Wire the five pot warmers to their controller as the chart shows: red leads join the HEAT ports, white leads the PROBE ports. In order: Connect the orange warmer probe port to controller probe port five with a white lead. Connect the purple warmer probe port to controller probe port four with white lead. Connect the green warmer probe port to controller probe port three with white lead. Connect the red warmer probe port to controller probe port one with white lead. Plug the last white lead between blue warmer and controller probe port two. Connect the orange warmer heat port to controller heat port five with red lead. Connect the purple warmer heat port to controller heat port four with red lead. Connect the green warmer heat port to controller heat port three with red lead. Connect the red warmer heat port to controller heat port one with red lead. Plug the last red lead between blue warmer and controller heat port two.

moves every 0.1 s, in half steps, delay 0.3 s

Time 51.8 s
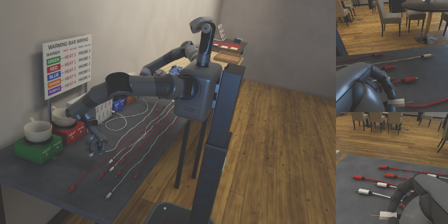C524 R511691739513586550590511458000t515534607i525554609m506545565r487542558e545594720 L439690530481586452402488518000t516465607i525444609m506455565r487458558e464594509

R498492528500470500500e515484499 L525472585504534499500
R500492529498470500500 L525480589504536499500t503486492i499513491r500499500
R498494528498472498500 L522486590504536499500t503487493i499513492m500500499
R498500528500472498500 L524496591504534499500t503489494i499511493
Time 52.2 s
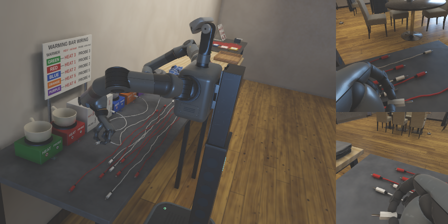C524 R510688745502586550597510480000t515534607i525554609m506545564r486542557e548591720 L443683548471587461409488540000t516465608i525444609m506455564r486458557e461590517

R498502530500470500500 L524502591506534499500t504486493i499513491
R498502530498470500500 L524506591506534499500t504489494i499511493
R498502530498470498500 L525508589506536499500t504486493i499513492
R498504530500470498500 L523508588506536499500t504489494i499511493
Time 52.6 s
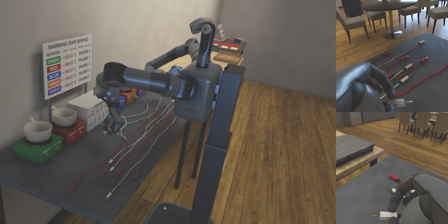C524 R509688752491587549600509502000t515534607i525554609m506545564r486542557e552589720 L448682569462589473423486562000t515464607i525444609m506455563r486457557e457591530

R498506528500470500500 L523508588506534499500
R498506528498470500500 L522510590506534499500e498504577
R496508528498472500500 L525510589506536499500
R496508530500472500500 L525508589506536499500t504487494i499512492
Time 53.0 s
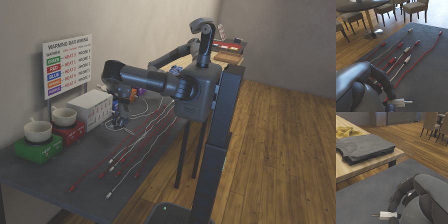C524 R508689758481588544597508525000t515534607i525554609m506545564r486542557e556588721 L453683589458590488442484580000t516464607i525444609m506455563r486457557e454594546

R494508529500470500500 L522508590506536499500t505485492i499514490
R492508527498470500500 L520508590506536501500t504489494i499511493r500500499
R493510525498470500500t504512495i499489493 L521510588506534501500t504486493i499513491
R489510524500470500500t505514493i499487491r500501500 L513514588506534499500t505484492i499515490
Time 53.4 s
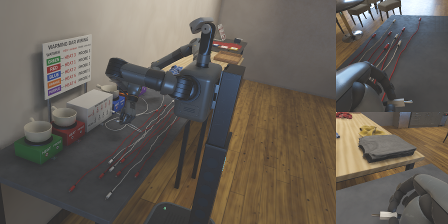C524 R507691765472588538589508545000t515534607i525554609m506545564r486542557e559588721 L458686610457590503466481592000t516464607i525444609m506455563r486457557e456595563

R487510524500470498500t505513494i499488492m500500499 L496518587506536499500t506482490i499517488
R485512522498472498500t504512494 L480524576506532499500t506480488i499519486r500500501
R484512519498472500500t504513494 L465528560504524501500t506478486i498521484
R480512516500474500500 L457528540504516501500t506477485i498522483
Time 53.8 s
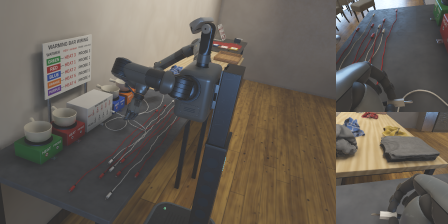C524 R504694770465589529576508564000t516535607i525555609m506545564r486543557e561589721 L460689630460590517491477597000t516464607i525444609m506455563r486457556e460598577

R478514516500478500500t505515492i499485490 L456524526t506476485
R478514510500486500500t504512495i499489493r500500499 L460520514502502500500
R480510506500494500500 L470516508t508479488i499520485
R487508503 L483508505t509482490i499518487r500500499
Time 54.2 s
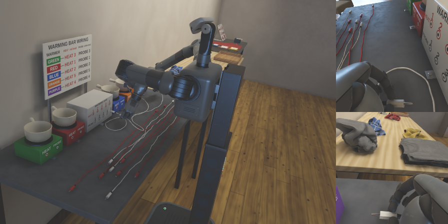C524 R500697774461590521562509578000t516535607i525555609m506545563r486543557e560590721 L452695641463590524503475597000t513463607i525445609m506455563r486457557e463603582

R494504501 L493502503t508486493i499514490m500500499
L498500500t507490495i499511493
hold
Lt507490495
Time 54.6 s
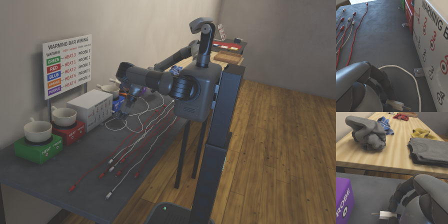C524 R496699775461590520560509580000t516535608i525555609m506545563r486543556e557592721 L447697642463590524504475597000t512462606i525446609m506455563r486457556e463605583

R500498500
hold
R500498500
hold
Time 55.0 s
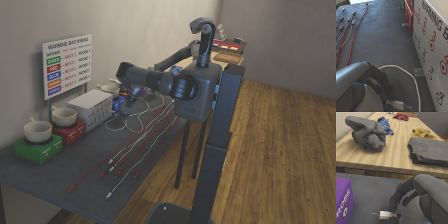C524 R496699775461590520560509580000t516535608i525555609m506545563r486543556e557592721 L447697642463589525504475597000t513463607i525446609m506455562r486457556e463605583

R500498500
hold
hold
hold
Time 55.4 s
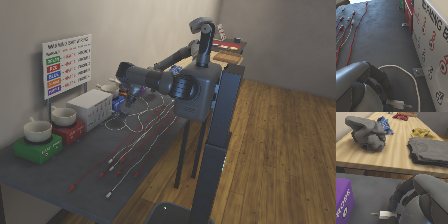C524 R496699775461590520560509580000t516535608i525555609m506545563r486543556e557591721 L447697642463589525504475597000t513463607i525446609m506455562r486457556e463605583

hold
hold
hold
hold
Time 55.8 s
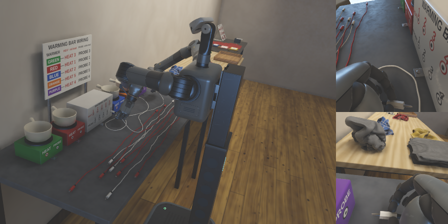C524 R496699775461590520560509579000t516535608i525555609m506545563r486543556e557591721 L447697642463589525504475597000t514463607i525446609m506455562r486457556e463605583

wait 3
Lt505490496i499509494m500500501
Lt505492496i500508495
Lt505494497i500506496
Lt504494498
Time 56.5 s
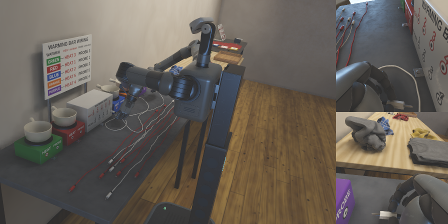C524 R496699775461590520560509579000t516535608i525555609m506545563r486543556e557591721 L447697642463589525504475597000t514463607i525446609m506455562r486457556e463605583

Lt504495498i500505497
Lt503495498
Li500505497r500500501
Lt502495498
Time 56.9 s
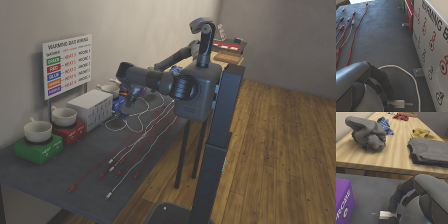C524 R496699775461590520560509579000t516535608i525555609m506545563r486543556e557591721 L447697642463589525504475597000t515464607i525445609m506455563r486457556e463605583

L498500500t502496498i500504498m500500501
R489500506499502496500 L489498506497494495500r500501501
R474500509496506491500t505512494e462506496 L478498510494486489500m500500502
R465502509496506489500 L471500510495484487500
R465500511496504489500 L469500510496486489500r500500501
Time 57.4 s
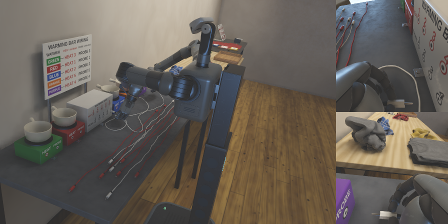C524 R496699775461590520560508579000t516535608i525555609m506545563r486543556e556592721 L447697642463590524503475597000t515465608i525445609m506455564r486457557e464606584

R472500508 L474498509
R483498505 L484498507m500501500
R493498503 L493498503
R498498502 Lt501496498
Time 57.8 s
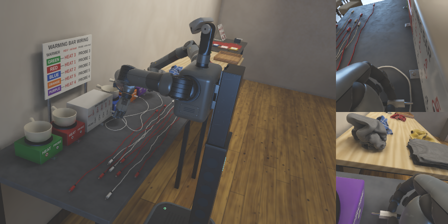C524 R489699778469593518564506577000t516535608i525555609m506545563r486543556e547595720 L440697644469594517490479597000t515465608i525445609m506455565r487458558e466610587

hold
Lm500500501
hold
hold
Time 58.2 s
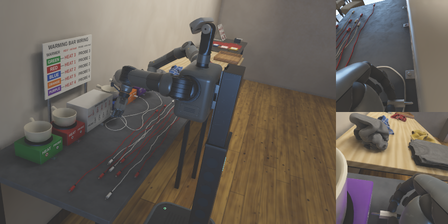C524 R488699778469593519564506577000t516535608i525555609m506545563r486543556e546595720 L439697645469593517490479597000t515465607i525445609m506456565r487458558e466610587

R500498500500498498500 L496498501500500498500
R498498500499496496500 L489498502499502496500
R496500501498496498500 L489500502
R493500503 L491500502500500500500
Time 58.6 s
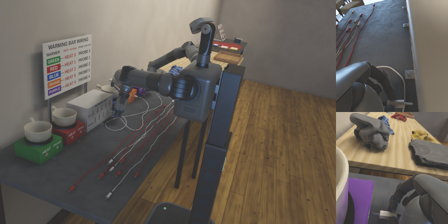C524 R488699778470593518563505577000t517535608i525555609m506545563r486543556e546595720 L438697645470594517490479597000t515465607i525445609m506456566r487458558e466610587

R491500502 L493500503
R489500502 L495500503
R485498501
R483498503t505514493i499486491r500500501
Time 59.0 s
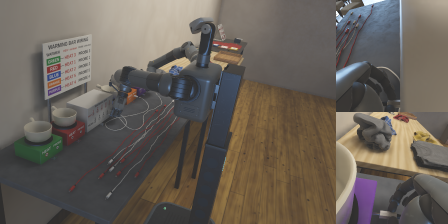C524 R486699779470594517562506578000t516535608i525555609m506545563r486543556e545596720 L437697646470594517491480597000t515465607i525445609m506456566r487458558e467611588

R485500503t505516491i499484489
Rt506519490i499482487
R490500498t507521488i499480485 L496500499
Rt507523486i499478483
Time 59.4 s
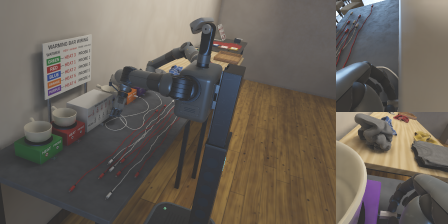C524 R485699779470594517562505578000t516535607i525555609m506545563r486543556e544597720 L437697646470594517491480597000t515465607i525445609m506456566r487458558e467611588

Rt507524485i498478482
L498502500
R488498500 L496502499t502493497i500506496r500501501
R484498499 L491500502t502489495i499510494
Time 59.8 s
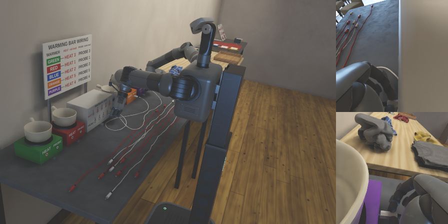C524 R485699779470594517562505578000t516535607i525555609m506545563r486543557e543597720 L436697646470594517491480597000t514465607i525445609m506456566r487458558e467611588

R480498500 L487500505t503487494i499512493m500500499r500500499
R477500501 L484502507t504485493i499514491m500499498
R475500503 L482502507t505484491i499517488r500499498
R475500501 Lt506482490i499519487
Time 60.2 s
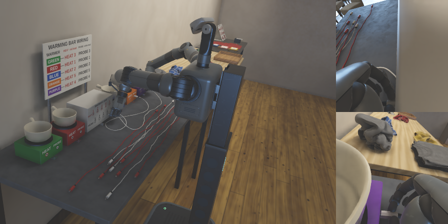C524 R484699780470594518563505578000t515536607i525555609m506545563r486543557e543597720 L436696646470594517491480597000t513463607i525444610m506456566r487458558e467611589

Lt506480488i498521484m500500499
Lt507478487i498522482
hold
Li498523482
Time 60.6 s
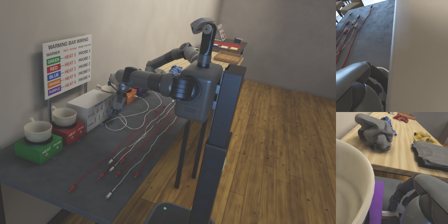C524 R484699780471594518563505578000t514537607i525555609m506545563r486543557e542598719 L435696646470594517491480597000t512462607i525444610m506455564r486457557e468612589

Rt507522486
R478498500 L491502504
R480498496 L486504507
R484498497 L483504511
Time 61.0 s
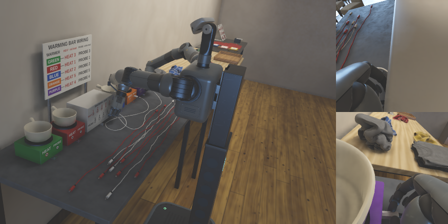C524 R484699780471594518563505578000t514537607i525555609m506545563r486543557e542598719 L434696646470594517490480597000t511461606i525444610m506455563r486457557e468612589

R480500496 L479502512
R476500497 L479502512
R474500499 Lt511481488
R472500498
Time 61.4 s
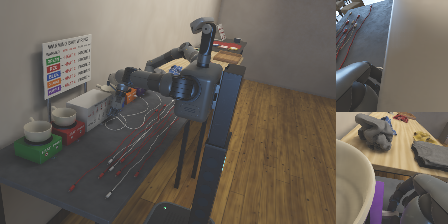C524 R484699780470594518563505578000t513537606i525555609m506545563r486543557e542598719 L433697647470594516490480597000t510459606i525444610m506455563r486457557e469613590

hold
hold
R478500496 L483502511
R481500494 L478502516
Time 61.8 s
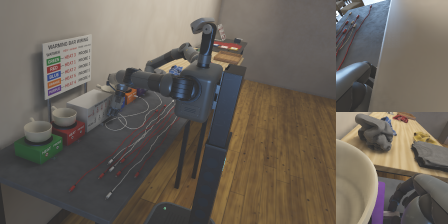C524 R483699780471594518563505577000t512538606i525555609m506545563r486543557e541598719 L433697647470594516490480597000t510459606i525444610m506455563r486457557e469613591

R478502496 L477500514
R474504499 L477502512
R472502498
R470502498
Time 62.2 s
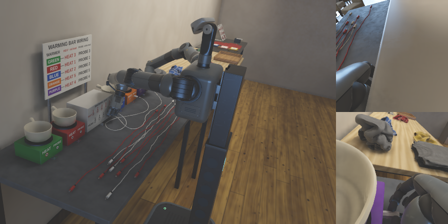C524 R483699779470594518563505577000t513538606i525555610m506545563r486543557e541598719 L432697648470594516490480597000t510459606i525443610m506455563r486457557e470614592

hold
hold
R469504500t509520487 L489502504
R465504499 L496502497t508486491i498519487
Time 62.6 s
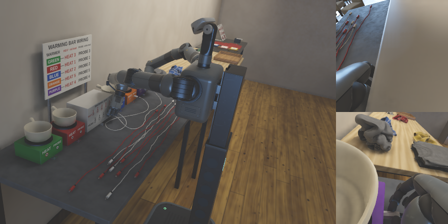C524 R483699780471594518563505577000t512538606i525555610m506545563r486543557e541599719 L432697648470594516490480597000t510458606i525443610m506455563r486457557e471614592

L498502500t503495497i500507496
R474502497 L498502500t500500499i500499500
R474502497 Lt500501500i500498500
R472502496 L496504501t500501500i500498500
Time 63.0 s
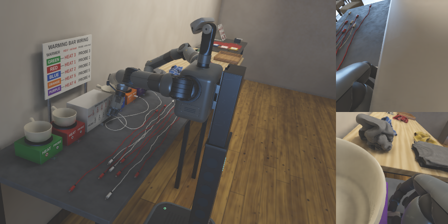C524 R482699780471594518563505577000t512538606i525555609m506545563r486543557e541599719 L433697647470594517490479597000t510460606i525443610m506455563r486457557e469613590

Lt500502500i500498500
Lt501505500i500496499m500500502r500501501
Lt504507501m500501505r500501505
Lt505505501i500499499m500502507r500501505
Lt505502501i500502500m500501507r500501505
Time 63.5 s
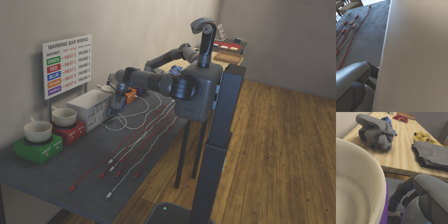C524 R482699780471594518564505577000t512538606i525555609m506545563r486543557e540599719 L433696647470594517491479597000t510462606i525440610m506455564r486457557e469612590

Li500502500m500500506r500501505
Lr500501504
Lt501500500r500500503
Lm500500501
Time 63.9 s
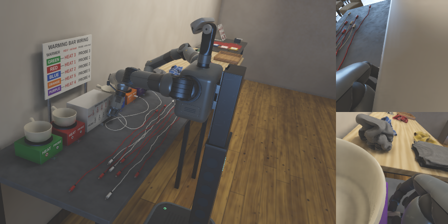C524 R482699780471594518564505577000t512538606i525555609m506545563r486543557e540599719 L433697647470594517491480597003t515468607i525439609m506457572r487459563e469613590

L496504499t501500500r500500501
L507504495502502502500
L520504492501504504500
L531504488503508507500
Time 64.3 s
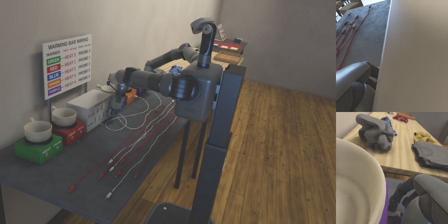C524 R482699780471594518564505577000t512538606i525555609m506545563r486543557e540599719 L433697647470594517491480597003t517468607i525439609m506456574r487460566e469612590

L538504485505510507500t500503500i500498500
L538504483503508507500t500504500i500497500
L534504484503508507500
L525502487501506504500
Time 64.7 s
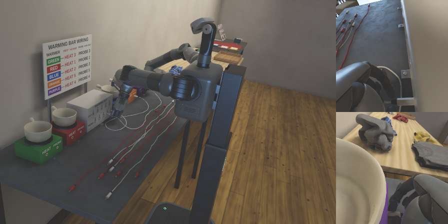C524 R482699780471594518564505577000t512538606i525555609m506545563r486543557e540599719 L440697645466592521498477597004t517468607i525439609m506456575r487460567e465608585

L518502491502504502500
L507504497
hold
L496504501498500500500
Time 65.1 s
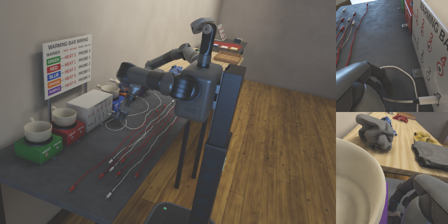C524 R482699780471594518564505577000t512538606i525555609m506545563r486543557e540599719 L447696642463589525504475597008t517471607i525436609m506456575r487460567e463605583

hold
R476502495
R488500498
R500500500t507515492i499482488
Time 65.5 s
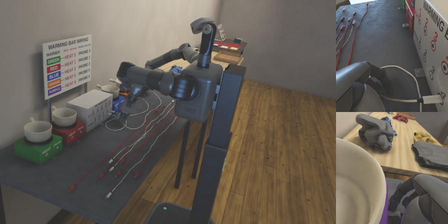C524 R482699780471594518564505577000t512538606i525555609m506545563r486543557e540599719 L448697642462589524504475597008t517471607i525436609m506456575r487460567e463605583

R502500500t502506498i499493497
R500500500t499500500i500501500
R498500500t500499500 L502500502
R498502502t500498499i500502499
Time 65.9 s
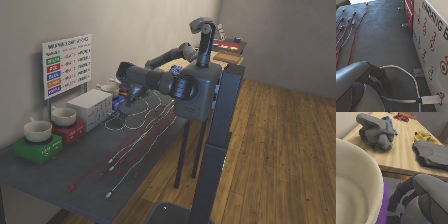C524 R482699780470594518563506578000t512537606i525555610m506545563r486543557e542598719 L447697641463590524503475597008t517471607i525436609m506456575r487460567e463605583

R502502502t500498499 L499500504
Rt500497500i500503500 L500500502500502500500
Rt500497500i500503500
Rt501497500
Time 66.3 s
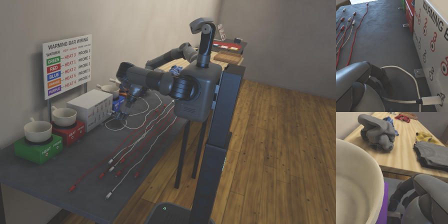C524 R482699780470594517562506578000t511535606i525558609m506545563r486543557e542598720 L447697642463590524503475597008t517471607i525436609m506456575r487460567e463605583

R502500500t502499500m500499502r500499502
R502500500t503500501m500500506r500498505
R511500496500500502500t504501502m500501507r500498507
R522500490501500504500m500500506r500499505
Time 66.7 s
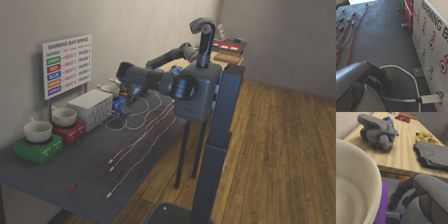C524 R483699780470594517562506578004t513532606i525561609m506544564r487542558e542598720 L447697642463590525504475597008t517471607i525436609m506456575r487460567e463605583

R533498486503498507500t503501501 L500500498
R540498484504498509500t502498500i500503500m500499503r500500501
R542500484502500509500t501496500i500504500m500500503r500499502
R538500485502500509500
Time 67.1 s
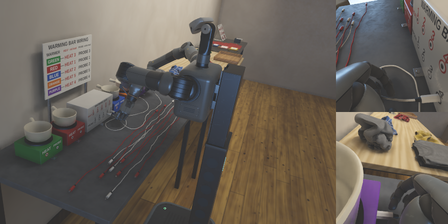C524 R487699779467593518561507579003t516533608i525561609m506544571r487541564e547595720 L447697642463590525504475597008t517471607i525436609m506456575r487460567e463605583

R529498488503498507500i500501500m500500502r500500502e526484501
R522498492501498504500r500500501
R511498496r500500501
hold
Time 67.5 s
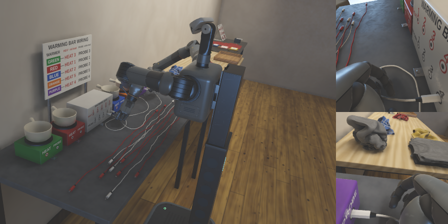C524 R495699776461590520560509579009t517529608i526564609m506544574r487540566e555591721 L447697642463590525504475597008t517471607i525436609m506456575r487460567e463605583

R500500500
hold
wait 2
R500500498
hold
